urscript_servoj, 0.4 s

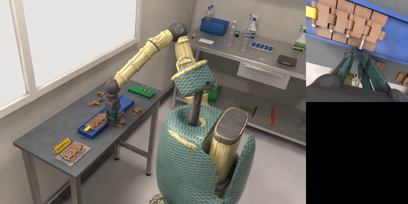R joints 149 19 44 124 135 52 65, 546 -13 52, 1 0 -100, 2 -100 0, 18. Torso joints 473. Base. Camera -268 1087 1100, 38 -75 -55, -86 -50 9
servoj([2.5952, 0.3244, 0.7612, 2.1634, 2.3521, 0.9067, 1.1273])
rq_move(214)
set_torso([0.473])
set_base([0.000, 0.000, 0.0000])

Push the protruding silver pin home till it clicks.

servoj([2.5732, 0.3369, 0.7728, 2.1449, 2.3856, 0.9451, 1.0999])
set_base([0.000, 0.000, 0.0002])
